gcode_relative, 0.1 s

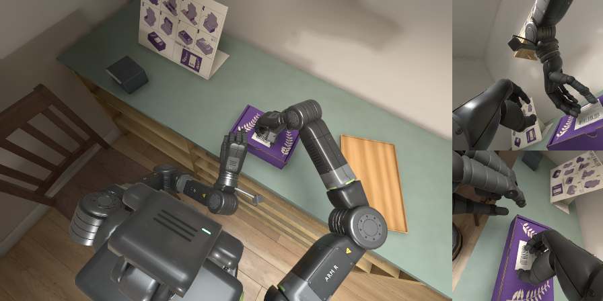R 560 -12 908, -6 -20 -98, 31 93 -21, 44, tips 15 17 125, 21 76 126, 4 76 125, -12 76 122, -27 78 110. L 480 57 972, 84 36 -41, -42 -8 -91, 14, tips 15 -26 125, 15 -67 126, 6 -44 74, -10 -40 66, -22 -39 60. Base. Camera 158 -49 1602, 37 17 -91, 53 -85 5

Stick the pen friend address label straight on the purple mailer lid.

T1 G91 G1 X-4.6 Y0.2 Z-3.2 A0.0 B0.0 C0.0 S43.5
T2 G91 G1 X0.1 Y-0.7 Z0.0 A0.0 B0.0 C0.0 S14.8
